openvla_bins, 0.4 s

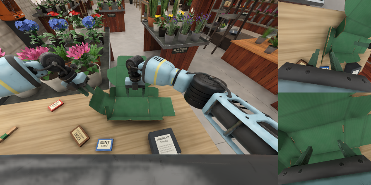R -22 17 593, -1 76 65, 100 1 1, 83. L -276 4 519, 32 60 73, 95 -21 -24, 35. Base. Head 0 50. Camera 548, 0 -64 -77

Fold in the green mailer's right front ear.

175 138 95 145 118 138 63 156 112 125 127 96 154 127 128 128 128 128 128
